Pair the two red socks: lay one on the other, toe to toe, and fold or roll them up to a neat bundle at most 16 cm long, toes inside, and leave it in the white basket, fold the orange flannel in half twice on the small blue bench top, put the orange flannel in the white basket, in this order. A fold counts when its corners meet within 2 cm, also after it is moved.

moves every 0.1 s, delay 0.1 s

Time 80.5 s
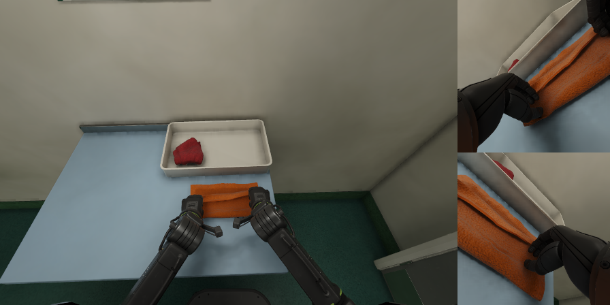C551 R519657327500598517498483598018t513525604i518556605m503555605r490556602l477557592e565620236 L474657320499598517507518402018t513475604i517444605m503444605r490444603l477442592e434620226 E500552

R500501505495500500500t500471498i500517500m500517500r500515500l500517499 L500501504494500499500t500530498i500483500m500484500r500488500l500483499
R500501504496500500500t500468496i500517500m500517500r500519500l500518497 L500501504495500499500t500533496i500483500m500482500r500483500l500483497
R500501504496500500500t500472495i500513500m500513500r500515500 L500501503t501532494i500486500m500481500r500482500l500486495e498501510
R500501503t500480496i500507500r500509499l500506498 L500501504498500500500t501526492i500488500m500485500r500484499l500491496e495501511
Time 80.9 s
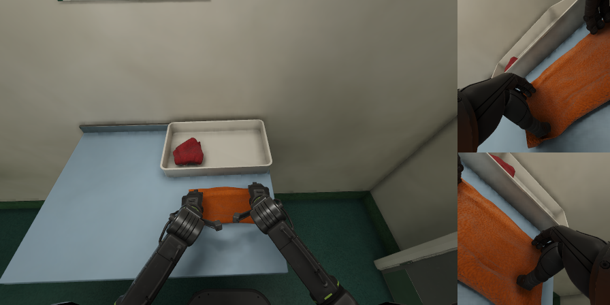C551 R519657329500599511498489599071t513493602i518577605m503577605r490576603l477579590e565620239 L474657321499599511507511401072t513507602i517423606m503423605r490424603l476421590e435620229 E500552

R500501504498500500500t500491498 L500501504498500500500r500491499l500494497e493500512
R500500504t500499500 L499500504t500506496i500495499e494500511
R500499504499500500500t500504501r500501500 L499499504498500500500t500499500r500498500
R500499503499500500500t500507502 L500499503t499489506
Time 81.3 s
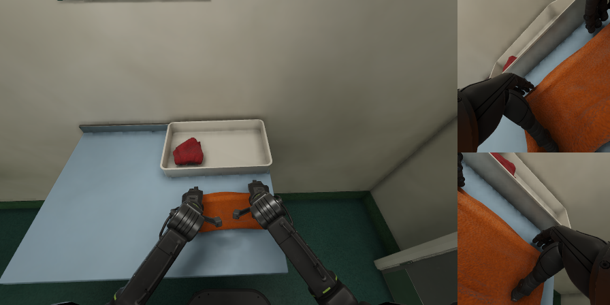C551 R519657330500600509498491600081t513481600i518582605m503582605r490582602l477582589e564620241 L473657323499600509507509401081t514526595i518412605m503412605r489411602l476413586e433620232 E500552

R500499503498500500500t500509503 L500499504t499485508
R500500504t501510503 L500499504499500500500t499487506
R500500504t501510502 L500500504t500491503
R500500504t500509501 L500500504499500500500t500493502e498499507
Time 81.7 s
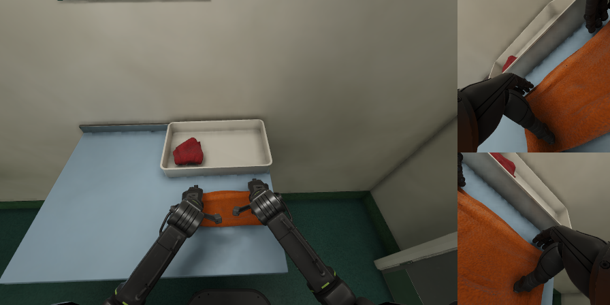C551 R519657331500600507498493600078t513491603i518582605m503582605r490582602l477582589e564620243 L473657324499600507507507401081t513514602i518411604m503412605r489410602l476413586e433621235 E500552

R500500504t500507500 L500500504t500494502e495499509
R500500504 L499500504t500495502
R500500504 L499500504500500500500
R500499503t499501501 L499500504t500496501
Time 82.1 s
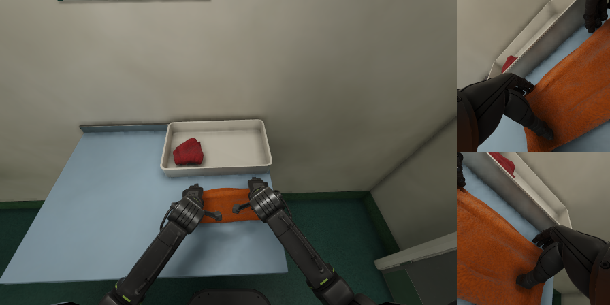C551 R519657333500600506498494600070t513499603i518582605m503582605r490582602l477582589e563620245 L473657326499600506507506400081t513509604i518411604m503412605r489410602l476413586e432620237 E500552

R500499503 L500500504500500500500
R500499503501500500500 L500500504
R500500503 L500500504
Rt499502500 L500500503t500498501
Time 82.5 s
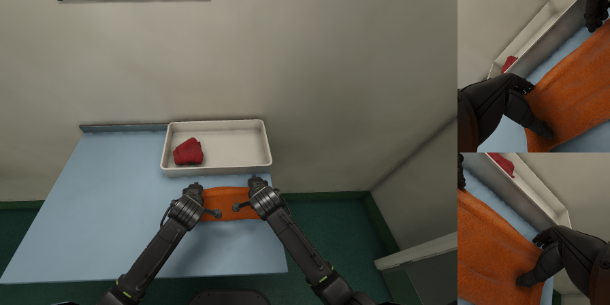C551 R519657334500600507498493600071t513498604i518582605m503582605r490582602l477582589e563620246 L473657327499600505507505400081t513508604i518411604m503412605r489410602l476413586e432620239 E500552

L500500503
L500500503t500498500
Rt500502501 L499499503501500500500
L499499503t500498501
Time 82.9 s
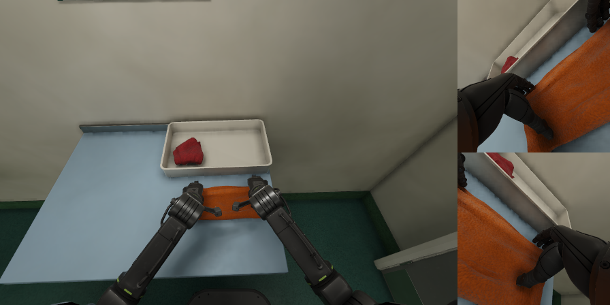C551 R519657334500600507498493600071t512498604i518582605m503582605r490582602l477582589e563620246 L473657328500600505507505400081t512509603i518411604m503412605r489410602l476413586e432620240 E500552

R500498499 L500498502
R500490499 L500490501t500499501
R501481499 L500481500501501500500
R504471500502495500500t500501500 L495470501502505500500t500501500e494498501
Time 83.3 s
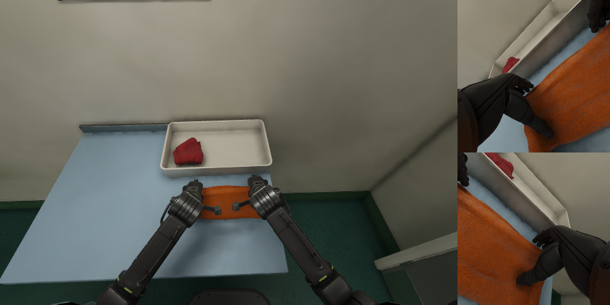C551 R519655334500600507498493600070t512499605i518582605m503582605r490582602l477582589e563620246 L473656329500600506507506400081t513508604i518411604m503412605r489410602l476413586e433620240 E500552

R507465500504490500500t500498500 L489465502504509500500
R511468500506485501500 L483469503506514500500t500502499
R513475500507482501500 L479476504507517500500
R514482500507480502500 L478482504508519499500
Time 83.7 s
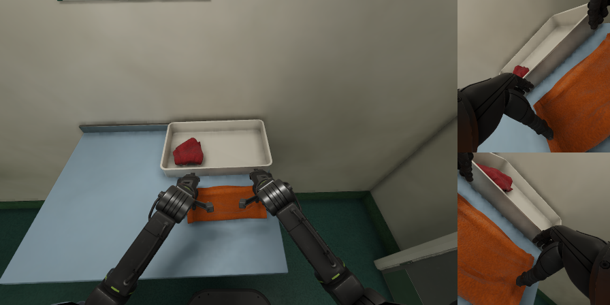C551 R521646334499599511487489599071t512498605i518582605m503582605r490582602l477582589e568619247 L469646330500599510497510401081t512510603i518411604m503412605r489410602l476413586e428620241 E500552

R514486500506481502500 L479485504507518499500
R513488500506483502500 L481487504507517498500
R511490500505486502500 L484490503506514499500
R508493500504490501500 L489493502504509499500
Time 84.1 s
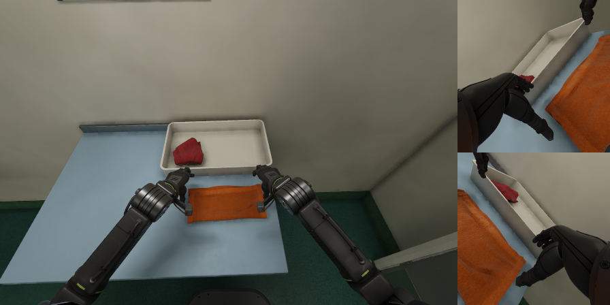C551 R525641335494598517467482593072t512497605i518582605m503582605r490582602l477582589e580615247 L463641332504598518478518404081t513510603i518411604m503412605r489410602l476413586e415615241 E500552

hold
hold
hold
hold
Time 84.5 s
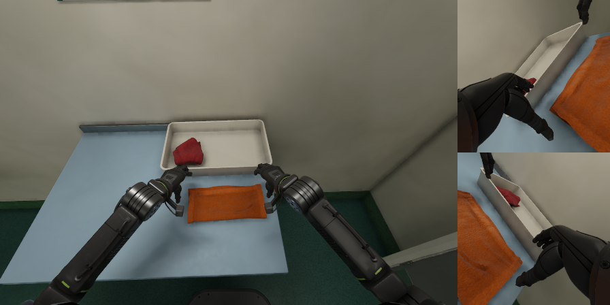C551 R527640335492598519461479590072t512497605i518582605m503582605r490582602l477582589e585613247 L461640332506598520472521406081t513510603i518411604m503412605r489410602l476413586e409612241 E500552

Rt500504500i500495500m500495500r500494500l500495502 L499501499502505499500t500494501i500505501m500505500r500506500l500504502
Rt500509500i500489500m500489500r500489500l500490503 L498502498503510499500t500488501i500511501m500511500r500511500l500508504
Rt500510500i500489500m500489500r500489500 L498504497505516498500t500488501i500513500m500512500r500512500l500508504
Ri500496500m500495500r500495500l500497501 L497505497506519497500i500511500m500512500r500512500l501508503
Rt500502500i500498500m500498500r500498500l500499500 L497506497507522496500t500496499i500511500m500512500r500512500l501510502
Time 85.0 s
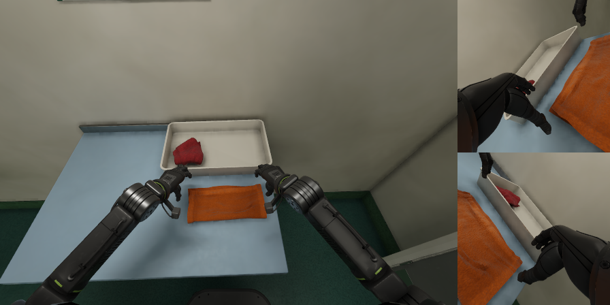C551 R527640335492598519461479590054t513505605i518572605m503572605r490573602l477573592e585613247 L461641332508597522464523410065t513500606i517423606m503421605r490421602l476420590e405610241 E500552

Rt500499500i500500499 L497506497507523496500t500497498i500512500m500512500r500512500l500511501
Rt500502500i500497500m500498500 L497506497506523495500t500491500i500510500m500507500r500507500l500510500
Rt500499499i500499500m500499500 L497506497506523495500t500489500i500505500m500505500r500505500l500504500
Rt500500499i500498501 L498505497506523494500t500499500m500501500r500503500l500503500
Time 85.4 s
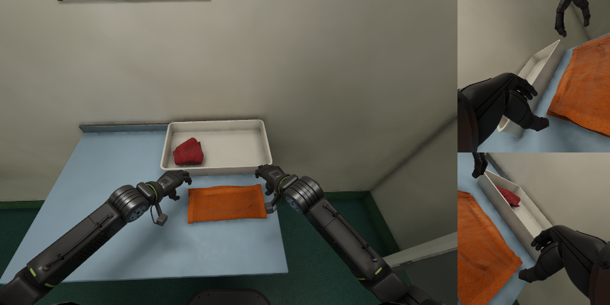C551 R527640335492598519461479590050t513507605i518570605m503570605r490571602l477572592e586613247 L461643332518595526444532423044t513492605i517437605m503435605r490435602l477433592e394601244 E500552

Ri500501500 L497506497505522494500t500501500m500502500r500502500
Rt500501500 L492507499504518495500t500496500m500502500e480460535
L490506500503515496500t500495499i500503499r500501500e492483517
L492504500503514496500t500498500i500501500e504507498
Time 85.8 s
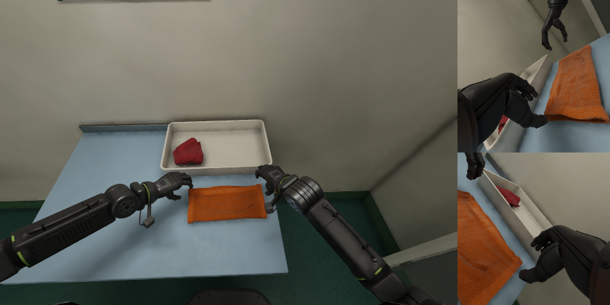C551 R527640335492598519462479590049t513507604i518570605m503570605r490571602l477572592e586613247 L461645331531592525429540442038t513488605i517438606m503438605r490437602l477436592e384586256 E500552

Rt500501500 L497502499504517494500t500498500e512522491
L498503498504520493500t500498500i500499500
L498504499504522492500
L498505499504523492500
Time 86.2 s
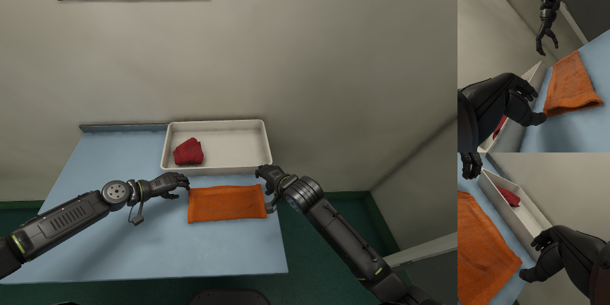C551 R527640335492598519461479590049t513509604i518570605m503570605r490571602l477572592e586613247 L459646331539589522422545456033t513484605i517439605m503439605r490438602l477436592e386590255 E500552

L498505499503522492500
L499506499503520493500
L503508499502518494500
L507511500501515495500
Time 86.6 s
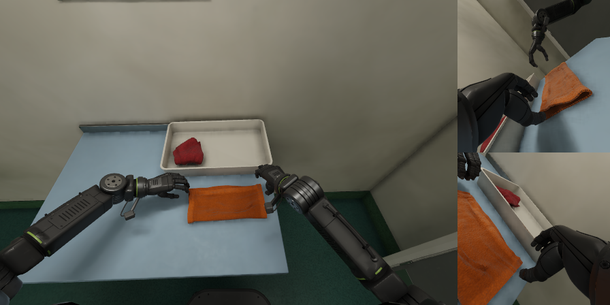C551 R527640335492598519461479590049t513509604i518570605m503570605r490571602l477572592e586613247 L458648330551585514418553477032t513483604i517439605m503439605r490438602l477436592e393596257 E500552

L511514500501511496500
L514515500
L512512500
hold
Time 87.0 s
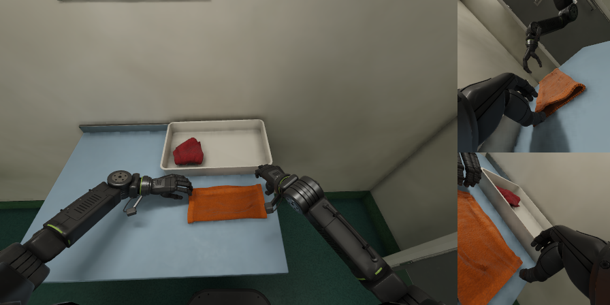C551 R527640335492598519461479590049t513509604i518570605m503570605r490571602l477572592e586613247 L461652330557582507419558490032t513483604i517439605m503439605r490438602l477436592e399600263 E500552

hold
hold
hold
L506501500t500496500i500504500m500505500r500505500l500504500
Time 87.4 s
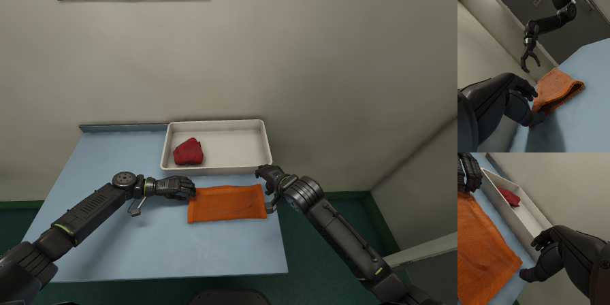C551 R527640335492598519461479590049t513509604i518570605m503570605r490571602l477572592e586613247 L463654330557582507419558490032t513483604i517439605m503439605r490438602l477436592e401601263 E500552

L511502500t500495500
L516502499i500504500m500506500r500505500l500505500
L517502499t500496500i500504500m500506500r500505500l500505500
L516502499t500496500i500504500m500506500r500505500l500505500
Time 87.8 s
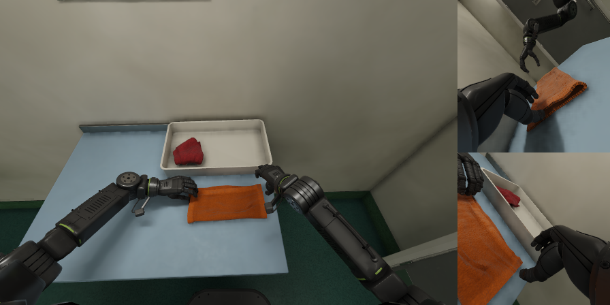C551 R527640335492598519461479590049t513509604i518570605m503570605r490571602l477572592e586613247 L466655331557582507419558490022t513479604i517443605m503445606r490444602l477441592e402602264 E500552

L513502499t500496500i500504500m500506500r500506500l500505500
L508502499t500496500i500504500m500506500r500506500l500505500
Lt500496500i500504500m500506500r500506500l500505500
L499502498t499496500i500504500m500506500r500506500l500506500
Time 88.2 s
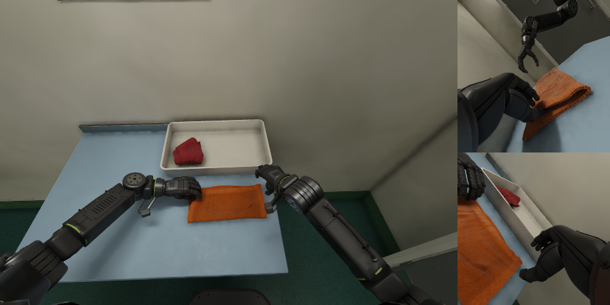C551 R527640335492598519461479590049t513509604i518570605m503570605r490571602l477572592e586613247 L470656331557582507419558490011t513474604i517448605m503452606r490451602l477448592e404603264 E500552

Lt499495500i500505500m500506499r500506500l500506500
L497501499t500495500i500505500m500506499r500506500l500506500
L498501499t500494500i500505500m500506500r500506500l501506500
Lt500493500i500506500l501506500
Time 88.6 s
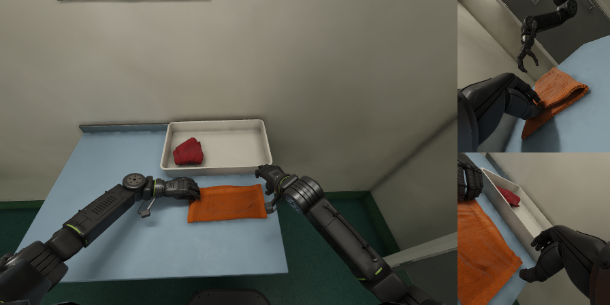C551 R527640335492598519461479590049t513509604i518570605m503570605r490571602l477572592e586613247 L469656330557582507419558490003t512471605i517453606m503458606r489458603l476455592e404603264 E500552

L500499499t500495499i500507499
L501496499t501496498i500508498m501503498r500501499
L501492499t501489497i500505498m501505497e495495502
L502487499t501483496i499505498m501506497
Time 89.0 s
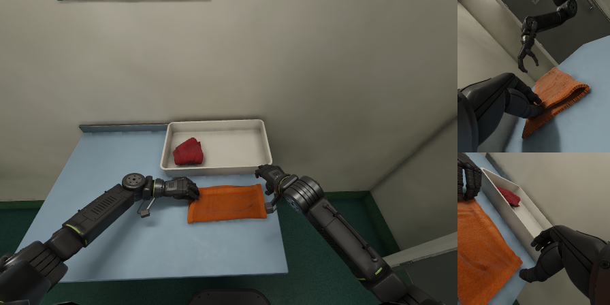C551 R527640335492598519461479590049t513509604i518570605m503570605r490571602l477572592e586613247 L469656330557582507419558490002t512473606i518458606m503459607r489462602l477460592e404603264 E500552

L502482499t502478494i499506498m501507497
L504480501
L504481502t502479493i499507497
L503488505i499508497
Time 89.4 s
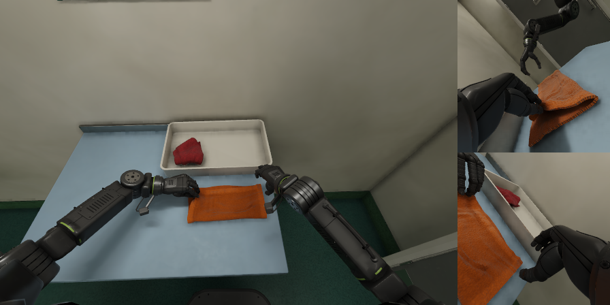C551 R527640335492598519461479590049t513509604i518570605m503570605r490571602l477572592e586613247 L470651331557582507419557490001t512470606i518457606m502458608r489462602l477460592e401601264 E500552

L501497507
L499507508
L497514508
L497517506
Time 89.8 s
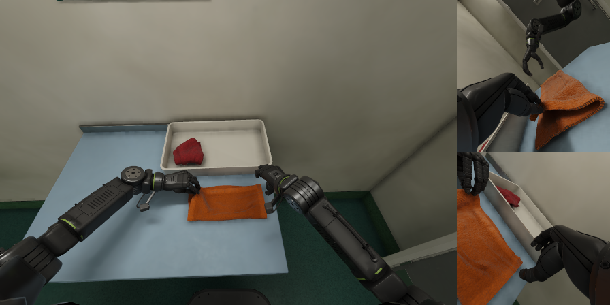C551 R527640335492598519461479590049t513509604i518570605m503570605r490571602l477572592e586613247 L470650333557582507419558490001t512470606i517456606m502458608r489462602l477460592e402601266 E500552

L498516505
L499513503
L499508502
hold
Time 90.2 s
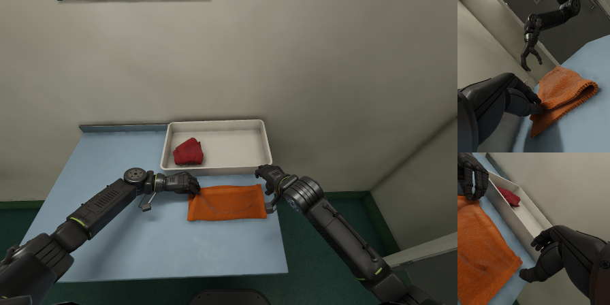C551 R527640335492598519461479590049t513509604i518570605m503570605r490571602l477572592e586613247 L470655335557582507419558490001t512470606i517456606m502458608r489462602l477460592e406603268 E500552

hold
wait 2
L500497499
L498494498
L495493498
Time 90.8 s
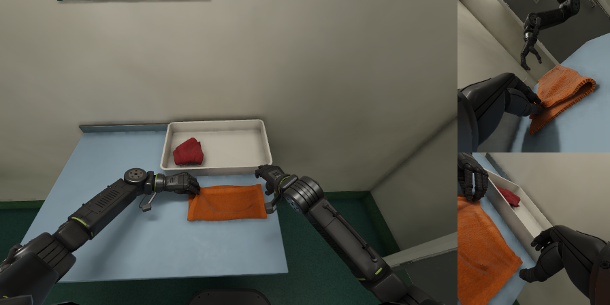C551 R527640335492598519461479590049t513509604i518570605m503570605r490571602l477572592e586613247 L469656335557582507419558490001t512470606i517456606m502458608r489462602l477460592e407603268 E500552

L492494498
L490497499
L490500499
L492503499
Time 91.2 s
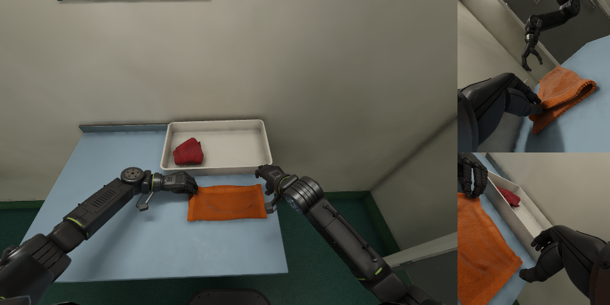C551 R527640335492598519461479590049t513509604i518570605m503570605r490571602l477572592e586613247 L467654335557582507419558490001t512470606i517456606m502458608r489462602l477460592e405602267 E500552

L494504499
L496503499
L498502499
hold
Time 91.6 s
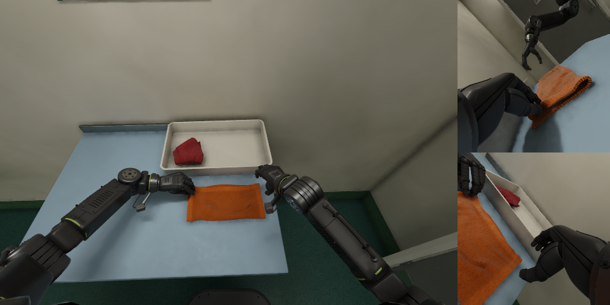C551 R527640335492598519461479590049t513509604i518570605m503570605r490571602l477572592e586613247 L465655335557582507419558490001t512470606i517456606m502458608r489462602l477460592e405602267 E500552

hold
hold
Lt502482494i500507497m501506496r500498501l499498500
Lt501493497i500497500m501497498r500493501l496491501
Lt501506498i500489499m501487498r499484501l498483501
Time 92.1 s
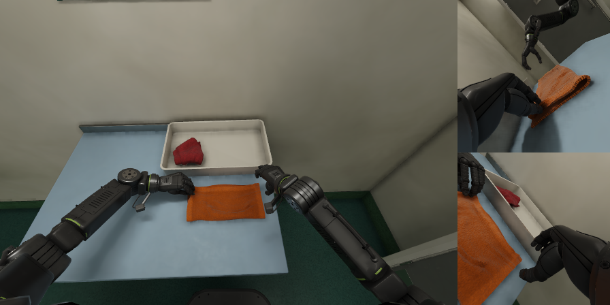C551 R527640335492598519461479590049t513509604i518570605m503570605r490571602l477572592e586613247 L465656335557582507419558490001t512470606i518456606m502457608r489460602l477459592e405602267 E500552

Lt501511498i500487499m501485498r500484500l500483500
Lt500512499i500488499l502490499
Lt500507500i500494500r501493499l501495499
Ll501497499
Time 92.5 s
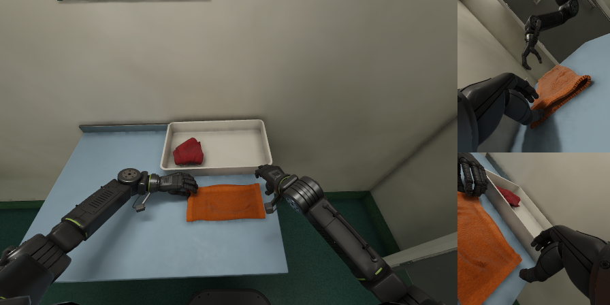C551 R527640335492598519461479590049t513509604i518570605m503570605r490571602l477572592e586613247 L465656335557582507419558490025t513479604i518442605m504442605r489444603l476442592e405602267 E500552

hold
hold
L499499499
L498498499
L497498499t500501501
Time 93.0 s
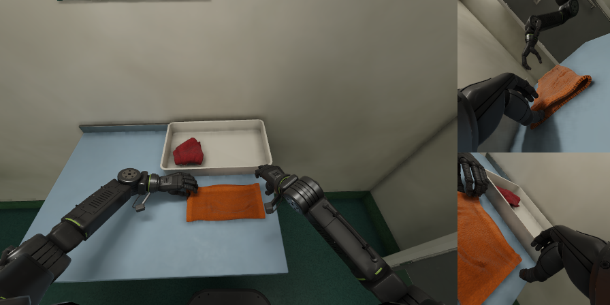C551 R527640335492598519461479590049t513509604i518570605m503570605r490571602l477572592e586613247 L464656335557582507419558490026t513480604i517441605m504441605r490441602l477439591e405602267 E500552

L496497499
L494497498
L491496498
L488496498
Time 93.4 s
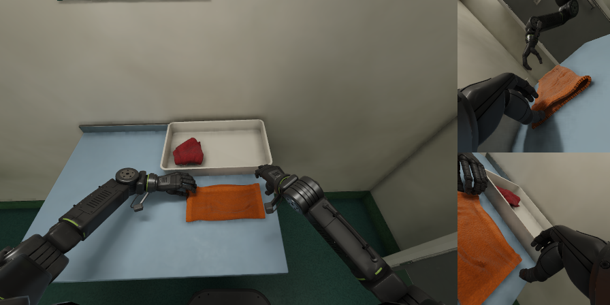C551 R527640335492598519461479590049t513509604i518570605m503570605r490571602l477572592e586613247 L463655335557582507419558490027t513481605i517441605m504441605r490441602l477439591e404602267 E500552

L483493497e488492498
L475488495500499501500
L468483493499497505500t500499499
L464480490498493510500
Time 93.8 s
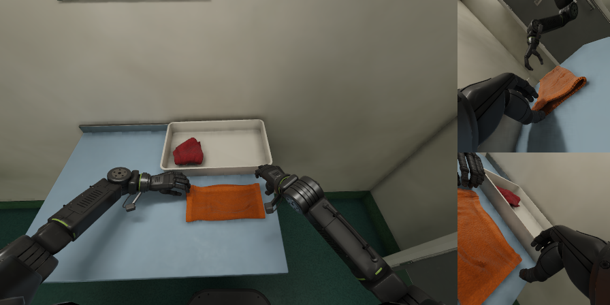C551 R527640335492598519461479590049t513509604i518570605m503570605r490571602l477572592e586613247 L457652334557582508419557489027t513481605i517441605m504441605r490441602l477439591e401600266 E500552

L465479487497489515500
L469480486496486518500
L473481486495485519500
L474482486494485519500
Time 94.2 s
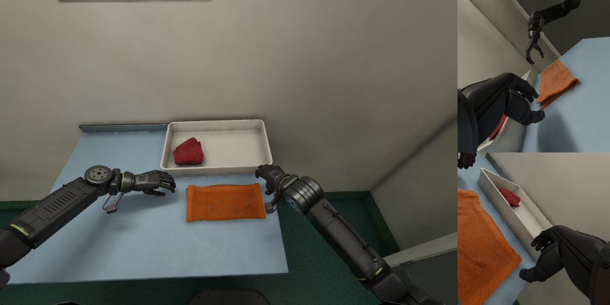C551 R527640335492598519461479590049t513509604i518570605m503570605r490571602l477572592e586613247 L445646330541591510412542477026t513480604i517441605m504441605r490441602l477439591e389591259 E500552

L475484487493486519500
L476484488493486518500
L478485489493487516500
L480486490494488514500
